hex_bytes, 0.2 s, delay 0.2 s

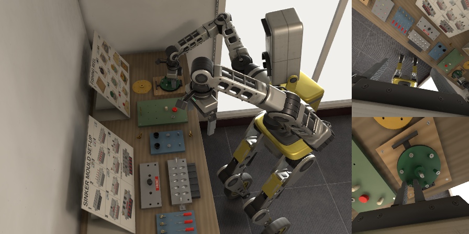R -51 1298 1355, 0 100 0, 16 0 99, 16. L 52 863 735, 0 100 0, -50 0 86, 110. Base. Camera 2166, -2 76 65, 100 3 0

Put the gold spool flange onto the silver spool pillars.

80D801746800800800D99800800800800800800000800800800
